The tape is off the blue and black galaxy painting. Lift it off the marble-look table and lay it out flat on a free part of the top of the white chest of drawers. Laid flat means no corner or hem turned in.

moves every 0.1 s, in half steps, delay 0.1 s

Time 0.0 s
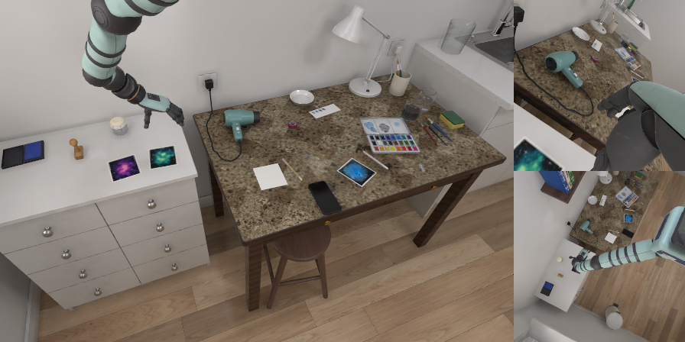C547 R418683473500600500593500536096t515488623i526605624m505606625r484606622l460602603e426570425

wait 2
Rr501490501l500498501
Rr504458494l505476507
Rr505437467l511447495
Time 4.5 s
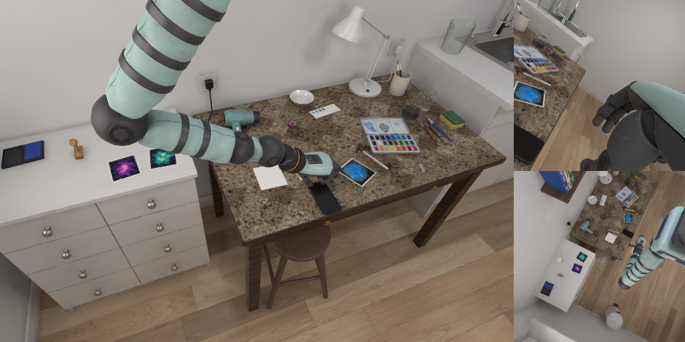C547 R548674404526596509592472529044t515518624i523576625m505576625r489540566l473537560e440597365

R588478563498490510500
R587476564497490508500
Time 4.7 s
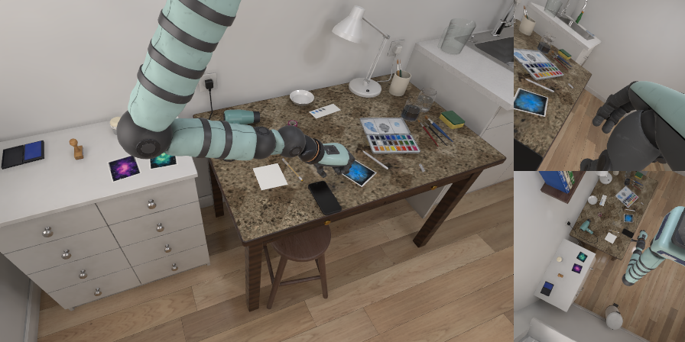C547 R561671413522597510591476534044t515518624i523576625m505576625r489540566l473537560e455607367

R585476566498490507500
R584476567497492506500
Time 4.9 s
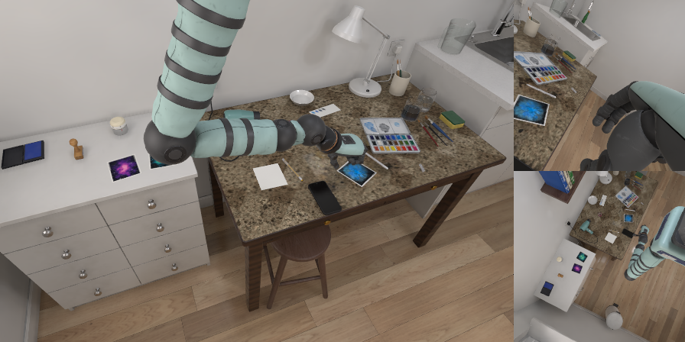C547 R570669420518598510590479538044t515518624i523576625m505576625r489540566l473537560e466612369

R584474570497492506500
R582474571497492506500
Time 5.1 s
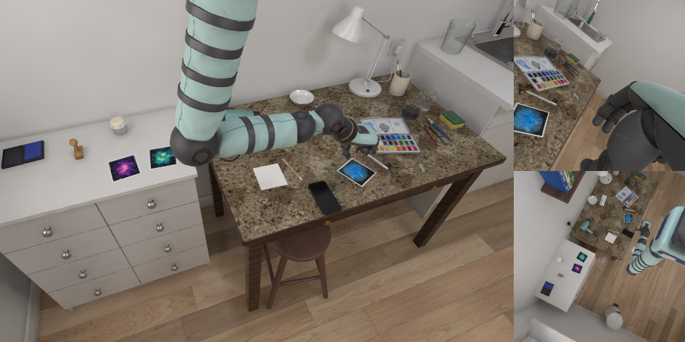C547 R580666427516598509589482541044t515518624i523576625m505576625r489540566l473537560e478616373

R581474570497492506500
R579472571497492506500
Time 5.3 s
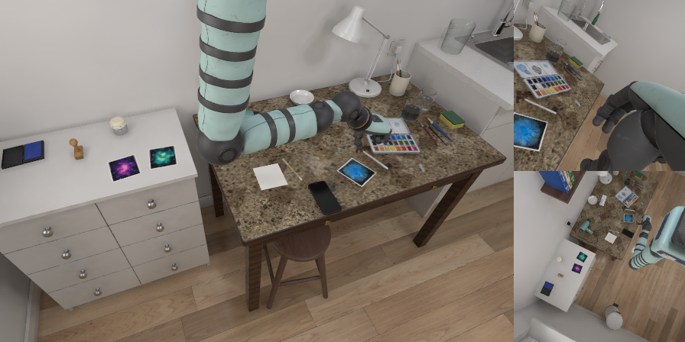C547 R587664433514599509589484543044t515518624i523576625m505576625r489540566l473537560e483617376

R579470574497494506500
R576472574496494504500
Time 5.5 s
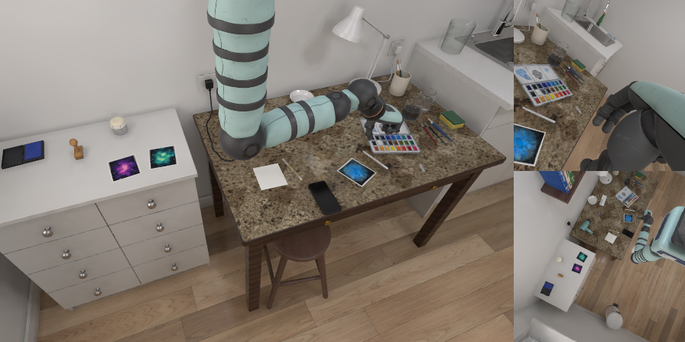C547 R595661441511599508588486546044t515518624i523576625m505576625r489540566l473537560e495618382

R578472572496492504500
R576470574496492504500
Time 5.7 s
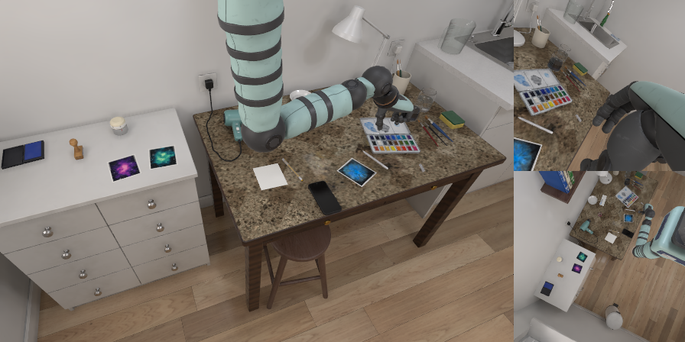C547 R606657451509599506587489549044t515518624i523576625m505576625r489540566l473537560e512617392

R576468574497494503500
R565472565497496503500
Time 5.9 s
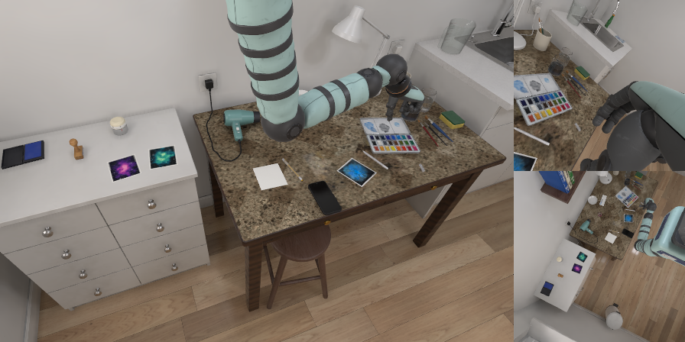C547 R613655458507600505585491551044t515518624i523576625m505576625r489540566l473537560e517615395

R555476553497496503500
R531486534
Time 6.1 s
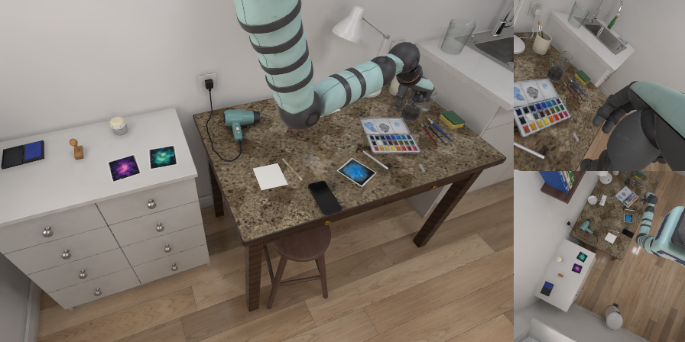C547 R622651467506600503584493553044t515518624i523576625m505576625r489540566l473537560e530610404

R512494513
hold
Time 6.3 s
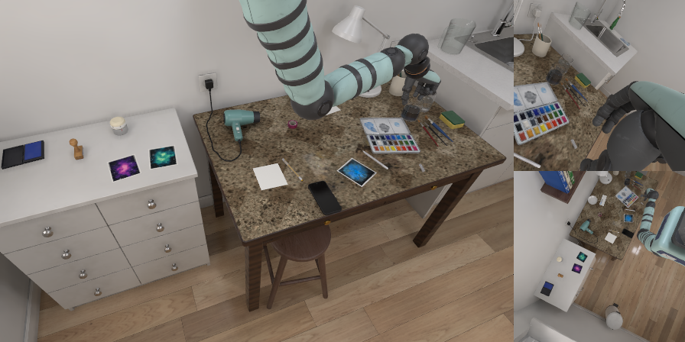C547 R625649469505600503584494554044t515518624i523576625m505576625r489540566l473537560e532609406

hold
hold
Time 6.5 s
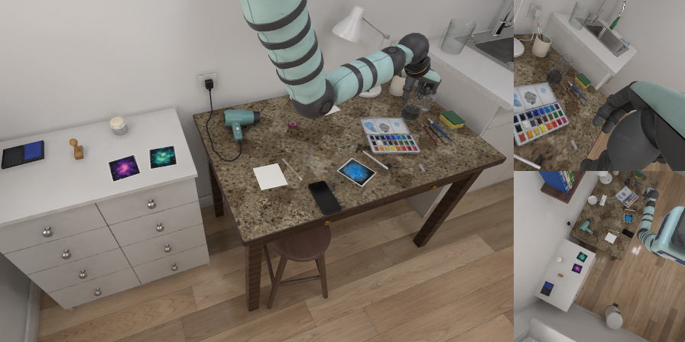C547 R625649470505600503584494554044t515518624i523576625m505576625r489540566l473537560e532609406

B500498502
B501494506
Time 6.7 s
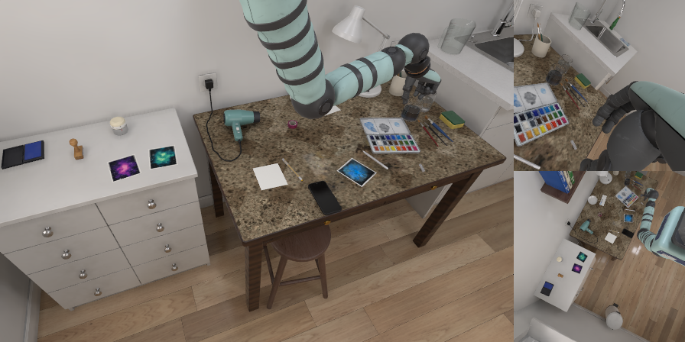C547 R625649470505600503584494554044t515518624i523576626m505576625r489540566l473537560e532609406

B502489512
B503482518
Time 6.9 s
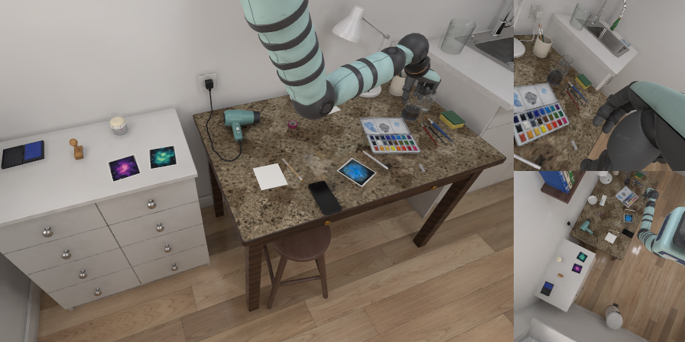C547 R624649470505600503583494555044t515518624i523576625m505576625r489540566l473537560e532609405

B505476524
B506471530
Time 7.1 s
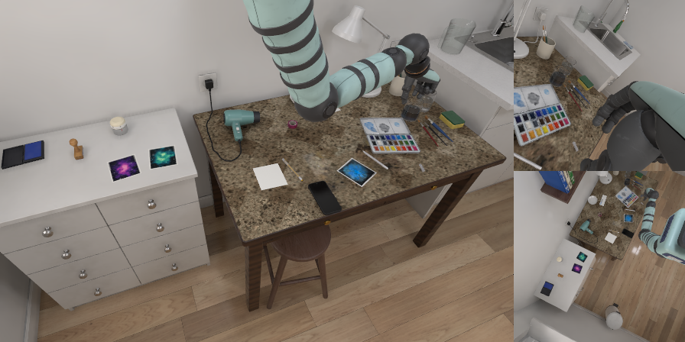C547 R624649470505600503582494557044t515518624i523576625m505576625r489540566l473537560e533609403

R500500500 B507466535
B508461540
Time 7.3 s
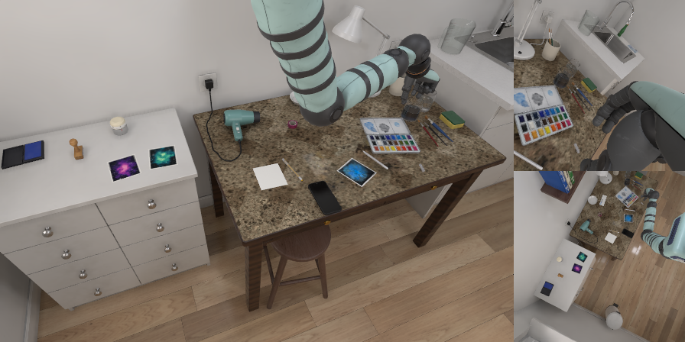C547 R623649470505600504579494561044t515518624i523576625m505576625r489540566l473537560e536609399

B509456546
B510452550
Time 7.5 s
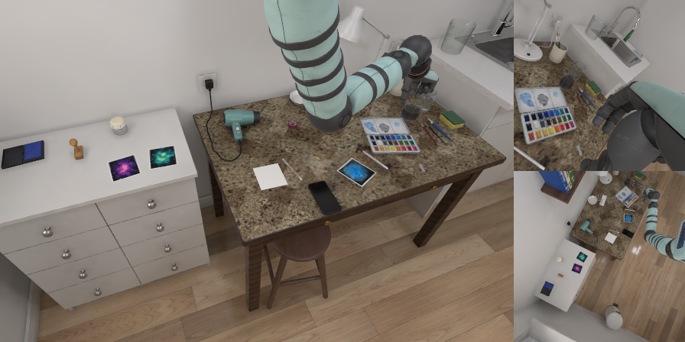C547 R622649470505600504573494568044t515518624i523576625m505576625r489540566l473537560e542609391

B512448554
B513444558
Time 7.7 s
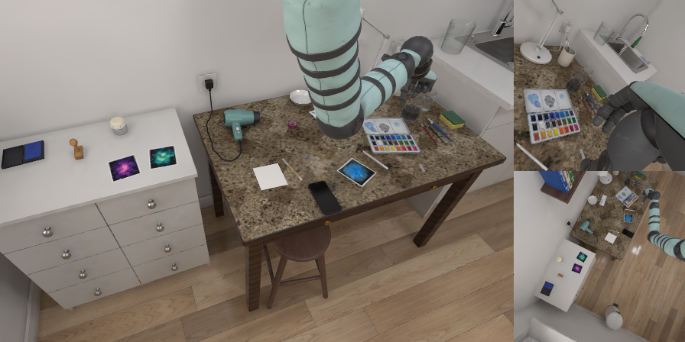C547 R620650471505600504567494574044t515518624i523576625m505576625r489540566l473537560e547609385

B513441562
B514438564
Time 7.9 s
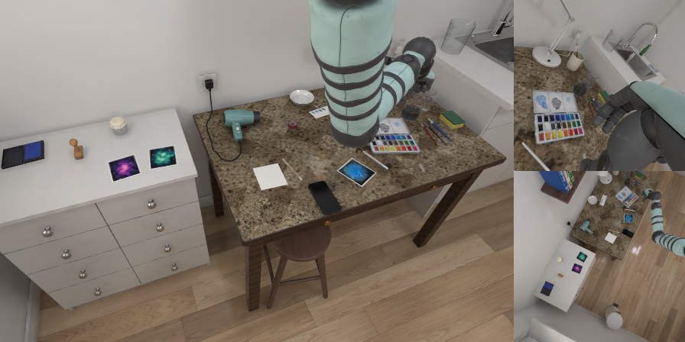C547 R619650471504600505560494580044t515518624i523576625m505576625r489540566l473537560e554609378

B515436567
B516434569
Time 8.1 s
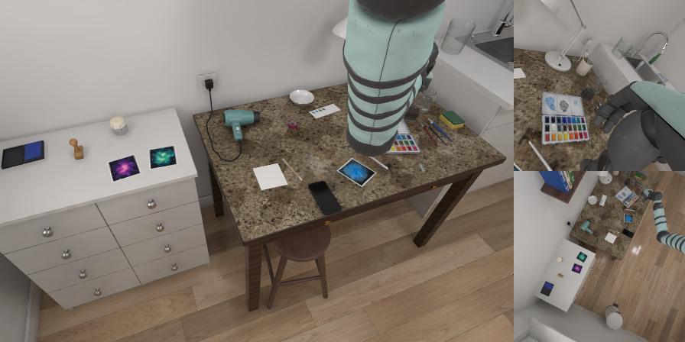C547 R618650471504600505554494584044t515518624i523576625m505576625r489540566l473537560e558609375

B516432571
B516431572
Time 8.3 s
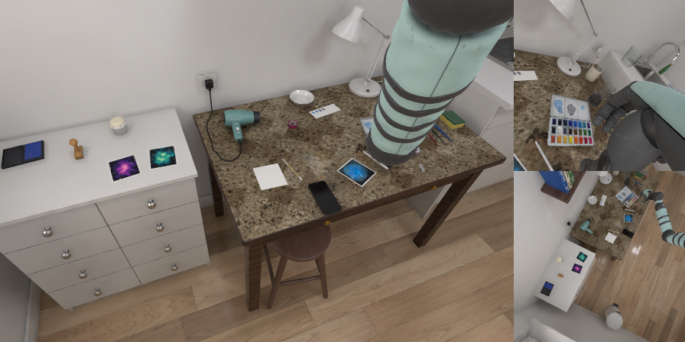C547 R616650471503600505544494589044t515518624i523576625m505576625r489540566l473537560e567609369

B517430573
B517430573
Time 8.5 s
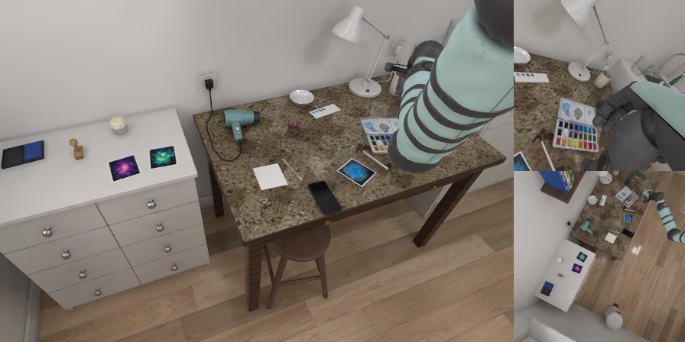C547 R614650470502600506531494595044t515518624i523576625m505576625r489540566l473537560e582609362

B517431573
B516432572
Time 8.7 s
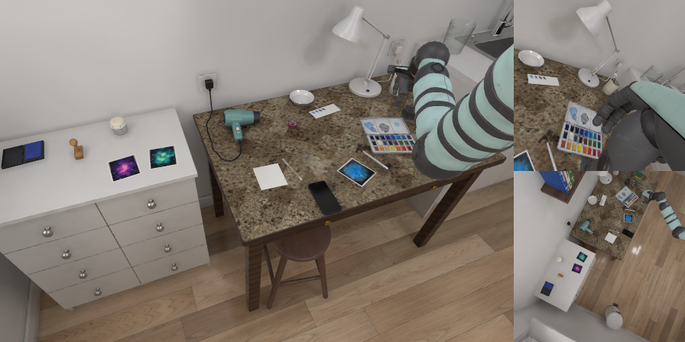C547 R612650470502600506520494598044t515518624i523576625m505576625r489540566l473537560e593609359

B516432570
B515434568
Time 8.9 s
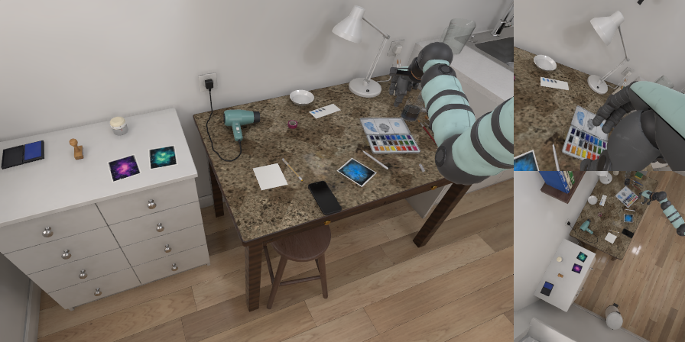C547 R611650469501600506509494599044t515518624i523576625m505576625r489540566l473537560e604609356

B515437566
B514440563
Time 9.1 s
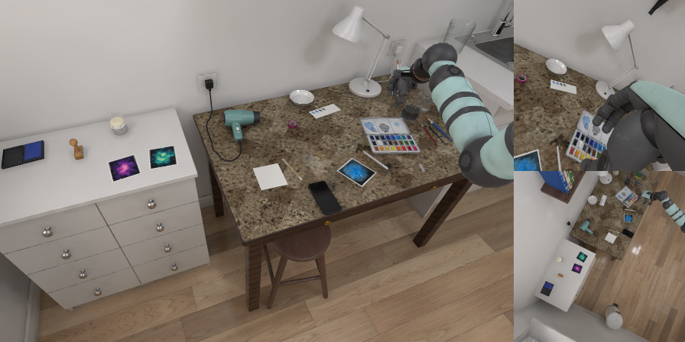C547 R610650468501600506502494600044t515518624i523576625m505576625r489540566l473537560e609609356

B513442560
B512445557
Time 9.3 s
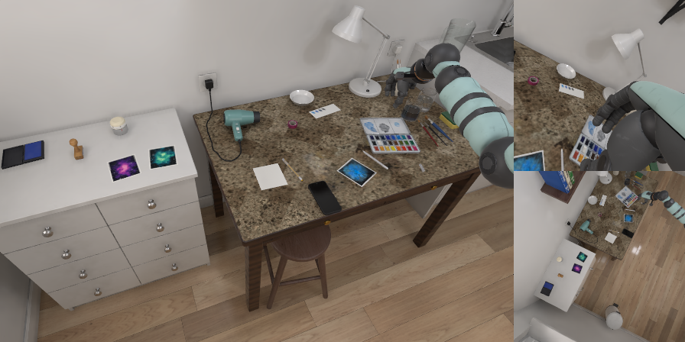C547 R608650467500600506490494599044t515518624i523576625m505576625r489540566l473537560e624609355

B511449553
B510454548
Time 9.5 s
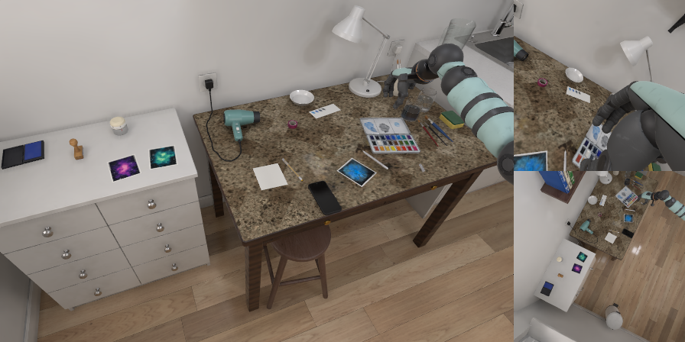C547 R607650466499600506481494598044t515518624i523576625m505576625r489540566l473537560e632609356

B509459543
B508463538
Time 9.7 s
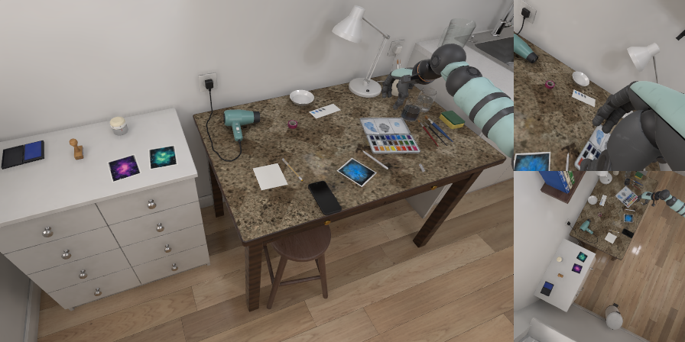C547 R607650465499600506475494597044t515518624i523576625m505576625r489540566l473537560e639609357

B506468534
B505473528
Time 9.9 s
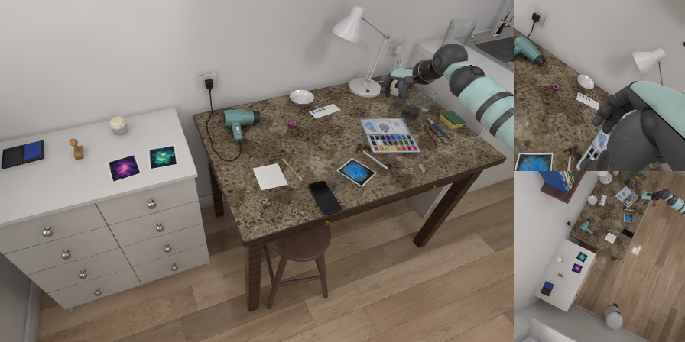C547 R606650465499600506471494595044t515518624i523576625m505576625r489540566l473537560e642609358

B504479522
B503485516
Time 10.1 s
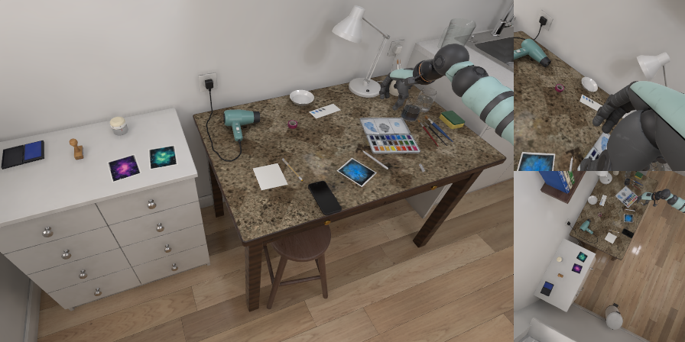C547 R606649464498600506466494594044t515518624i523576625m505576625r489540566l473537560e648609360

B502491510
B501496504
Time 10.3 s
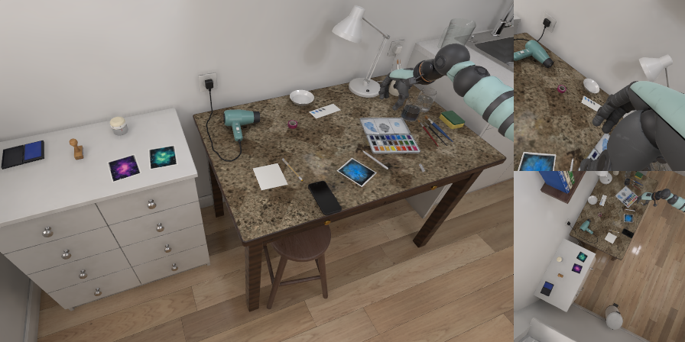C547 R605650464498600506464494593044t515518624i523576625m505576625r489540566l473537560e649609360

hold
hold
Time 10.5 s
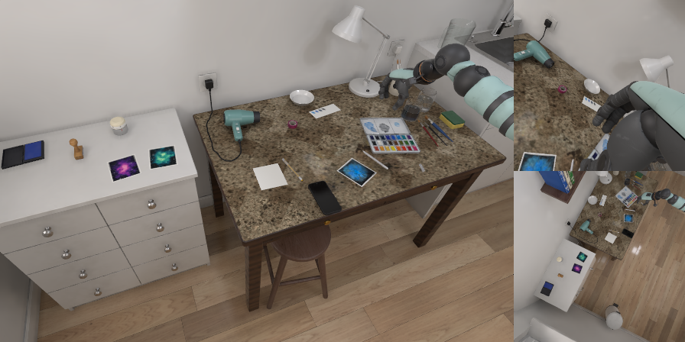C547 R605649464498600506464494593044t515518624i523576625m505576625r489540566l473537560e649609360

hold
R500504500
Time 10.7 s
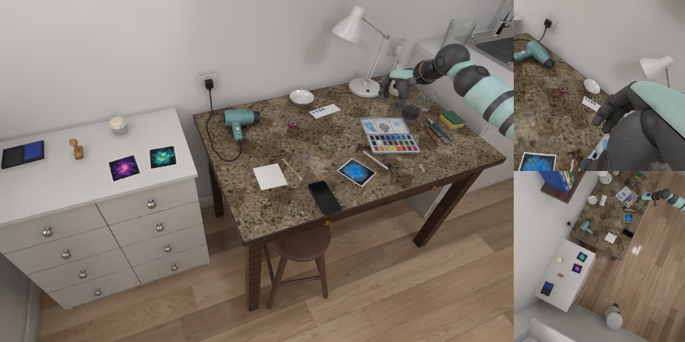C547 R605650464498600506464494593044t515518624i523576625m505576625r489540566l473537560e649609360

R500512500e500512500
R500520500e500522500
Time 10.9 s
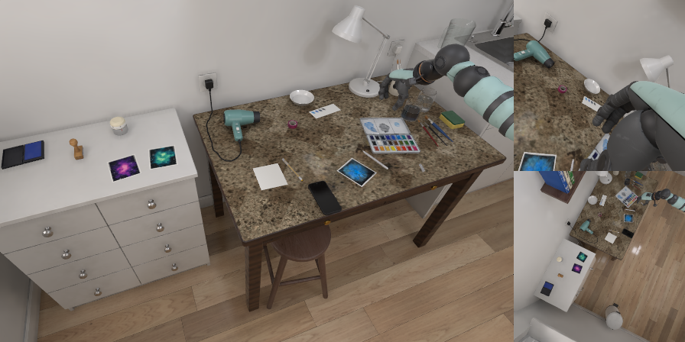C547 R605650464498600506464494593044t515518624i523576625m505576625r489540566l473537560e649609360

R500526500e500530500
R500534500e500536500
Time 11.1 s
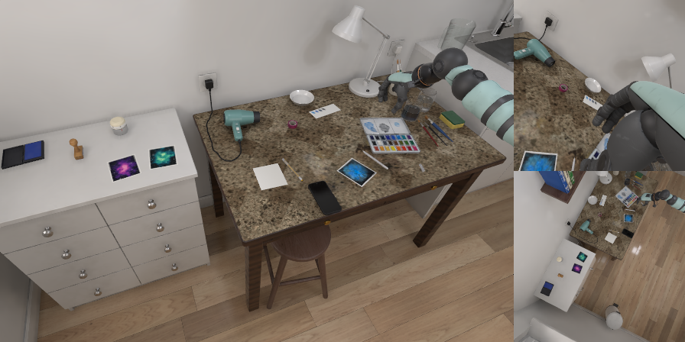C547 R605653464498600506464494593044t515518624i523576625m505576625r489540566l473537560e649611360

R500542500e500540500
R500548500e500540500
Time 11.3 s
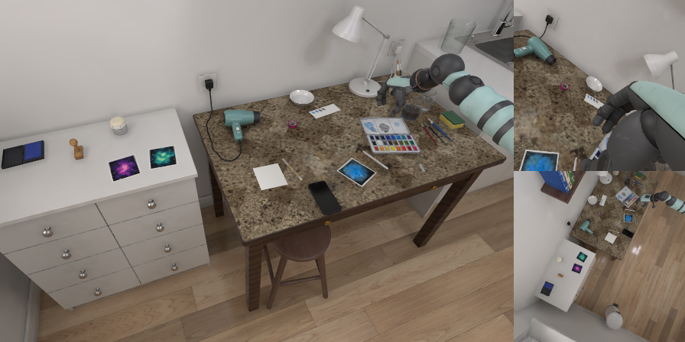C547 R605657464498600506464494593044t515518624i523576625m505576625r489540566l473537560e649615360

R500548500e500540500
R500546500e501540499
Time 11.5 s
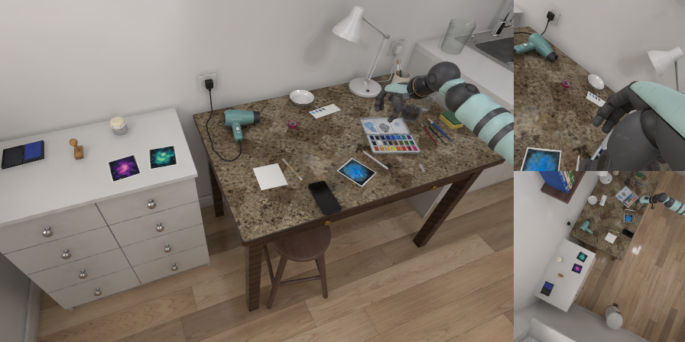C547 R605664464498600506464494593044t515518624i523576625m505576625r489540566l473537560e649622360

R500542500e500540500
R500536500e500540500
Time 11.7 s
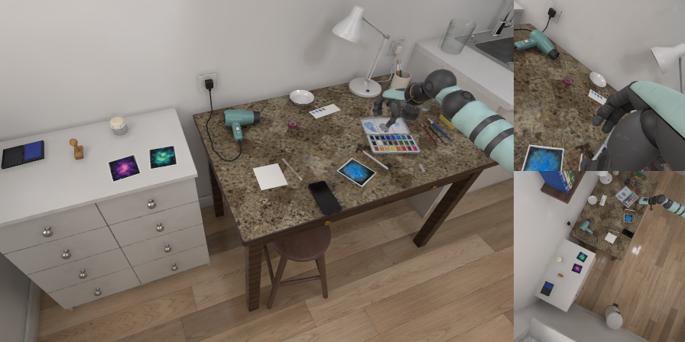C547 R605668464498600506464494593044t515518624i523576625m505576625r489540566l473537560e649624360

R500536500e500540500
R500540500e500540500
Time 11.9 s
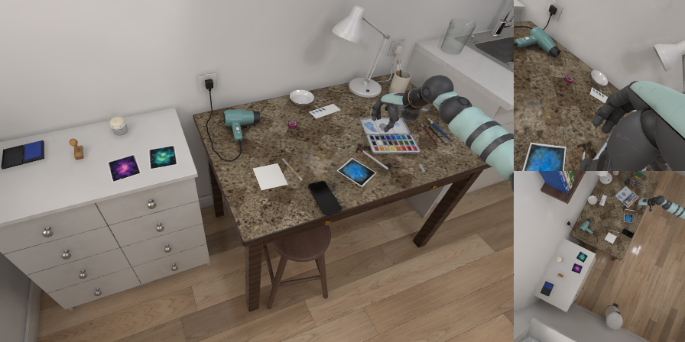C547 R605672464498600506464494593044t515518624i523576625m505576625r489540566l473537560e649628360

R500540500e500540500
R500540500e500540500
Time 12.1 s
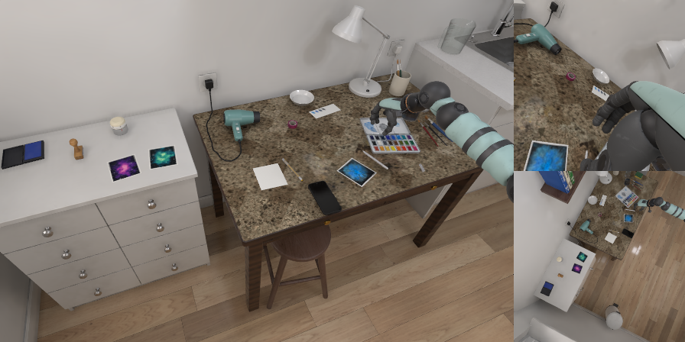C547 R605677464498600506464494593044t515518624i523576625m505576625r489540566l473537560e649633360

R500538500e500540500
R500540500e500540500
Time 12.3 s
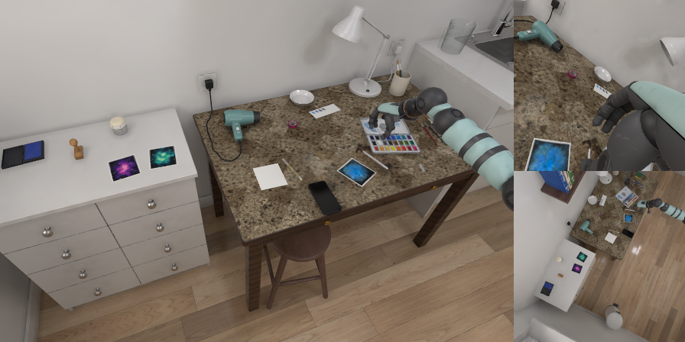C547 R605681464498600506464494593044t515518624i523576625m505576625r489540566l473537560e649637360

R500540500e500540500
R500538500e500540500
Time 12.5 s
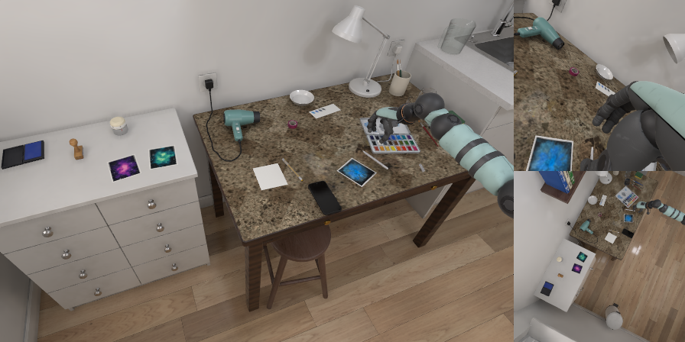C547 R605687464498600506464494593044t515518624i523576625m505576625r489540566l473537560e649644360

R500540500e500540500
R500540500e500540500
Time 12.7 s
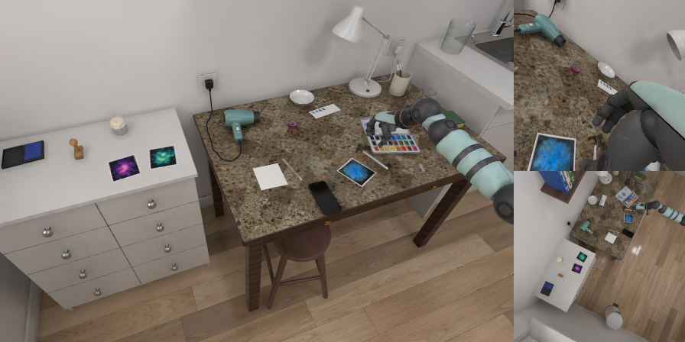C547 R605691464498600506464494593044t515518624i523576625m505576625r489540566l473537560e649649360

R500542500e500540500
R500538500e500540500
